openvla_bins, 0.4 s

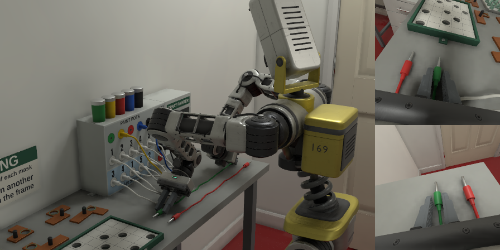R 177 144 1966, 43 33 84, 85 16 -50, 19. L -82 268 1583, -44 76 -48, -84 -16 52, 19. Base. Camera 756, 0 -95 -31

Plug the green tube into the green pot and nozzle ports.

128 128 128 128 128 128 0 128 128 128 128 128 128 0 128 128 128
